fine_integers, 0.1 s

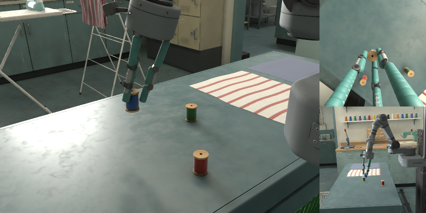R 499 185 146, 19 22 -96, 97 -16 16, 32. Camera -44 506 395, 74 -53 -41, -60 -80 -3
49863,18464,14616,-23172,-20099,-4550,3198

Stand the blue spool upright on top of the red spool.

45762,16183,14516,-23002,-20202,-4274,27
